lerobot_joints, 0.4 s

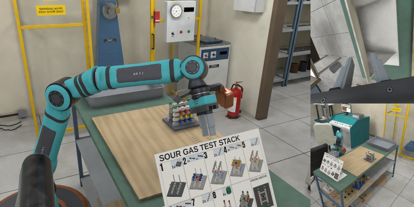R joints -8 17 61 -22 82 -41, 889 33 287, 37 -32 -87, -65 58 -49, 34. Base. Camera 1064 -829 758, -37 84 -39, 92 40 1
{"j1.pos": -8.0, "j2.pos": 17.3, "j3.pos": 61.4, "j4.pos": -22.0, "j5.pos": 81.5, "j6.pos": -41.2, "grip.pos": 31, "forward.pos": 0.0, "left.pos": 0.0, "turn_left.pos": 0.0}

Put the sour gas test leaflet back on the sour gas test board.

{"j1.pos": -8.0, "j2.pos": 17.3, "j3.pos": 61.6, "j4.pos": -22.2, "j5.pos": 81.2, "j6.pos": -41.2, "grip.pos": 31, "forward.pos": 0.2, "left.pos": -0.1, "turn_left.pos": 0.0}
